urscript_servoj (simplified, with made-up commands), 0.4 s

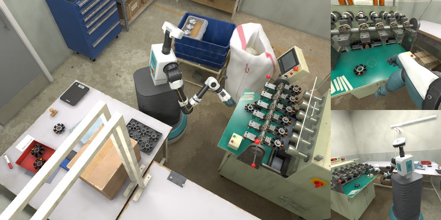R joints 18 22 130 -16 -102 89, 479 -391 894, 59 3 -81, 14 -99 7, 96, tips 15 -9 124, 21 102 125, 4 103 125, -13 103 121, -28 101 104. Torso joints 222. Base. Camera -351 -1271 2469, 15 50 -85, 95 -30 0
servoj([0.3140, 0.3901, 2.2654, -0.2808, -1.7728, 1.5456])
rq_move(0)
set_thumb([0.015, -0.009, 0.124])
set_index([0.021, 0.102, 0.125])
set_middle([0.004, 0.103, 0.125])
set_ring([-0.013, 0.103, 0.121])
set_little([-0.028, 0.101, 0.104])
set_torso([0.222])
set_base([0.000, 0.000, 0.0000])

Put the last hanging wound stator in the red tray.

servoj([0.3124, 0.3918, 2.2678, -0.2798, -1.7730, 1.5474])
set_index([0.021, 0.103, 0.125])
set_little([-0.028, 0.103, 0.103])
set_base([0.018, -0.013, 0.0227])
